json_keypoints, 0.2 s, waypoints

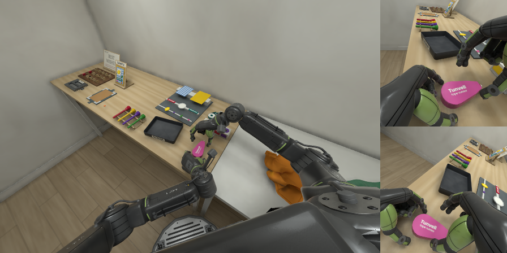R 444 -167 870, -17 16 -97, 68 74 1, 63, tips 15 8 124, 24 86 125, 6 86 125, -10 41 66, -21 39 59. L 402 -134 813, 49 -48 -72, -70 -72 0, 46, tips 15 -5 124, 15 -88 125, 6 -44 74, -10 -40 66, -21 -39 60. Base. Camera 96 -22 1396, 64 -17 -75, -26 -97 0
{"right": {"points": [464.2, -186.5, 986.4, 415.9, -197.3, 869.5, 472.0, -136.3, 870.1], "thumb": [15.1, 7.8, 124.4], "index": [23.8, 85.6, 125.5], "middle": [5.9, 85.7, 125.4], "ring": [-10.1, 40.7, 66.3], "little": [-21.0, 39.2, 59.3]}, "left": {"points": [342.7, -76.0, 900.1, 379.1, -157.5, 813.3, 425.1, -110.2, 813.2], "thumb": [15.4, -5.1, 124.3], "index": [14.9, -88.4, 125.5], "middle": [6.1, -43.7, 73.9], "ring": [-9.6, -40.3, 66.5], "little": [-21.5, -39.4, 60.1]}, "base": [0.0, 0.0, 0.000]}

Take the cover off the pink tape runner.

{"right": {"points": [465.4, -187.0, 985.7, 416.9, -197.9, 868.8, 473.1, -136.7, 869.4], "thumb": [15.2, 7.3, 124.3], "index": [23.8, 85.4, 125.5], "middle": [6.0, 85.5, 125.3], "ring": [-10.1, 40.8, 66.3], "little": [-21.5, 39.1, 58.9]}, "left": {"points": [351.7, -81.2, 905.2, 386.1, -163.8, 818.0, 434.7, -113.9, 817.7], "thumb": [12.4, -2.4, 124.2], "index": [13.0, -89.7, 125.4], "middle": [6.1, -43.9, 74.5], "ring": [-9.8, -39.9, 65.9], "little": [-21.2, -39.6, 59.3]}}
